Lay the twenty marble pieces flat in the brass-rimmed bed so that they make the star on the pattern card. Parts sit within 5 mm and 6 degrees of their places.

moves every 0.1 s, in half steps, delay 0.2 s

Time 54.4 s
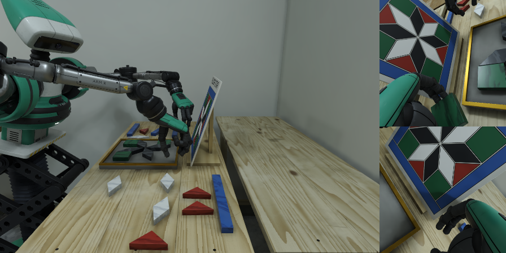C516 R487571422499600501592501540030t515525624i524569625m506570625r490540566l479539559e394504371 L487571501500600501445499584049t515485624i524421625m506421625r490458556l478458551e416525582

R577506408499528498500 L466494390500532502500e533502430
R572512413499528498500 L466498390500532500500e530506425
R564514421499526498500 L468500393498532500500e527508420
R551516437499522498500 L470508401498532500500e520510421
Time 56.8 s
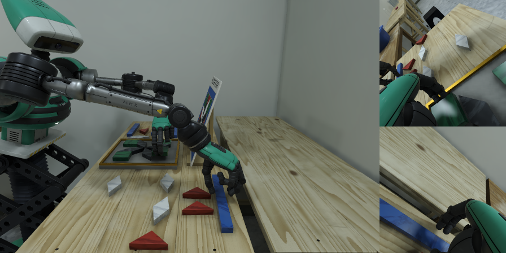C516 R517581386500600500600500499031t515524624i524570625m506570625r490540566l479539560e410514382 L471578448504600499502501600049t515485624i524421625m506421625r490457556l478458551e429531545

R500512500 L494520500
R500504500 L496516501e499500506
L498508501
hold
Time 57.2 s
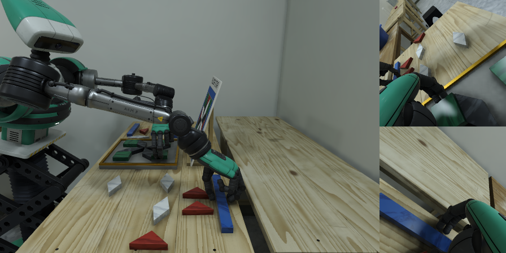C516 R517585386500600500600500499031t515524624i524570625m506570625r490540566l479539560e411516383 L470582448504600499502501600049t515485624i524421625m506421625r490457556l478458551e429533545

Rt500502500i500498500m500498500 Lt500489499i500505500m500506499
Rt500504500i500496500m500495500 L500500500t500496500i500502500m500502500
Rt500504500 Lt500501500i500499500m500499500
Rt500504500i500496500m500495500 Lt500501500i500499500m500499500
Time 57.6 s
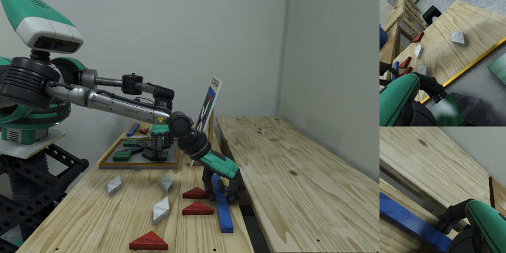C516 R517585386500600500600500499030t515525624i524569625m506570625r490540566l479539560e411516383 L470583448504600499502501600049t515485624i524421625m506421625r490457556l478458551e429533545

Rt500501500i500496500m500495500 Lt500502500i500498500m500498500
Rt500499500i500501500m500499500 Lt500502500i500498500m500498500
Rt500505499i499499500m500498499r500500499 Lt500503500i500497500m500497500
Rt501512497i499497499m500496498r500500497l500500498 Li500498500r500501502l500501502
Rt501515496i499494498m499494497 Lr500502506l500502505
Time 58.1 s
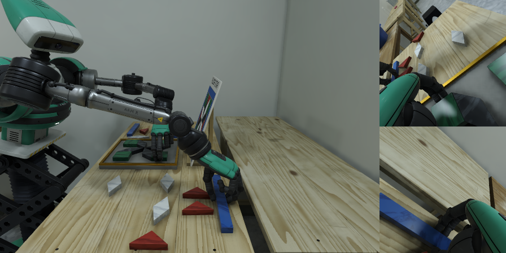C516 R517585386500600500600500499023t515527624i524566625m507565626r490540566l479539560e411516383 L470583448504600499502501600055t515488625i524418625m507418626r490457556l478458551e429533545

R500492500r500500497l501500497 L500490500r500501505l500501504
R500486500t501514496i500494498m499493497r500500497 L500482500r500501502
R498476491m500493498r500500497l501501497 L499472504500496498500r500500502l500500502
R496468484r500500497 L499468512500492500500
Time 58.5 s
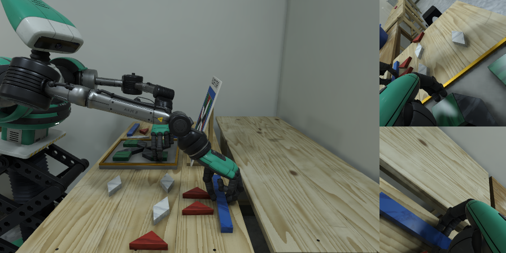C516 R517585386500600500600500499020t515529624i523565625m506565625r490540563l479539557e411516383 L470582448504600498502501600059t515490625i524417625m507416626r490459561l478460555e429533545

R487450478i499494499r500500497l500500498 L501464527498484500500r500500502
R476440481r500501497l500500498 L503464544500474502500t500497500i500503500m500503500r500501504l501501503
R454432501 L506466566500464502500t500492500i500508500m500509500
R433436526 L508470583500458502500t500497500i500504500m500505500e481470582
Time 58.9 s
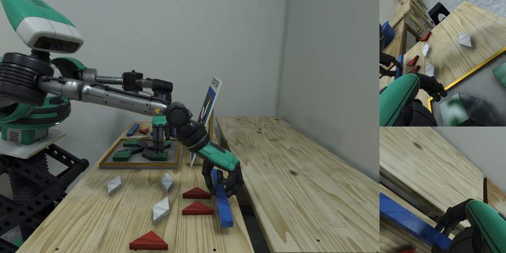C516 R516578382501600500600499499020t515529624i524565625m506565625r490540559l479540554e409513381 L471576451505600498493502600059t515490625i524417625m507416626r490459563l478460557e429530549

R422446554r499501498l500501499 L508478595500454502500t500495499i500502500m500502499r499500500e473472590
R418460576 L509482601500454502500t500499500i500502500m500503500e467476587
R423476590500498502500 L512490604499454504500t500496500i500505500m500505500e462484583
R428484595r500502499l500501499e463484484 L512494604500456502500t500496500i500505500m500505500e457486578
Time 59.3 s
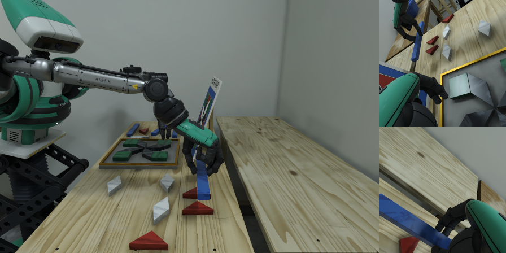C516 R502566389501600500600499498020t515529624i524565625m506565625r490541557l479540552e397504373 L472570469504600499463502593047t515484624i524422625m507422625r490460566l479461559e425524565

R432492594501500502500 L512498604500456502500t500496500i500504500r501500500e454490573
R435496593501504502500 L510498604500456502500t500496500m500502500
R442502599 L510502606501456502500t500491499i499504499m500505499r500500498l500499498
R448506604 L512506606501456502500t500499500i500501500m500501500r500500501l501500500
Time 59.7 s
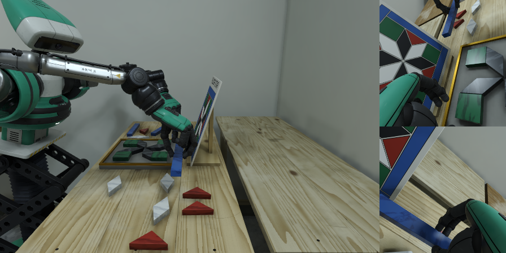C516 R488564407501600500600499498020t515529624i524565625m506565625r490543556l478542551e389500369 L475569491503600499436503577037t515480624i524428625m507428625r490460566l479461560e416521582

R457512609 L512508606501456502500i500499500m500499500r500500501l500500501
R465516611 L510512604501456502500e454498542
R477520614 L510514604501454502500
R489524613e564494556 L511516600501454502500m500499500
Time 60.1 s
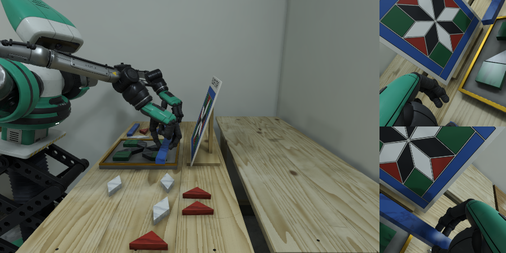C516 R478566429500600500600500497020t515530624i524565625m506565625r490543556l478542551e391495372 L477571513502600500415502553033t515477624i524429625m507429625r490460566l479461560e406522593

R505528602500498500500e570526549 L509518591501456502500
R516528589e567538546 L509520579501460502500
R523524570e554526547 L507520562502466500500
R523518555e541522540 L504520547502472500500
